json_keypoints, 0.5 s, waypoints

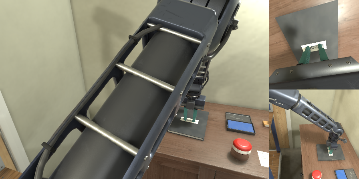R 281 776 825, 0 0 -100, 100 -6 0, 28. Camera 309 8 1366, -32 83 -46, 94 35 -3
{"arm": {"points": [280.7, 776.3, 945.2, 257.0, 777.7, 825.2, 304.6, 774.7, 825.2]}}

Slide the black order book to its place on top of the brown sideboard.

{"arm": {"points": [226.8, 777.9, 935.2, 203.2, 779.2, 815.2, 250.8, 776.1, 815.2]}}
